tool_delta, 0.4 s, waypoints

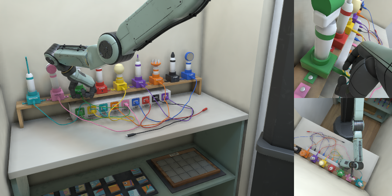R -313 424 1149, -19 97 16, 90 11 42, 8, tips 22 37 129, 24 76 131, 8 52 89, -13 49 79. Base. Camera 533, -1 35 94, 100 2 0

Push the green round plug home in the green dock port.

R500500500500500500492t500505500i501491500m500500499r500500500
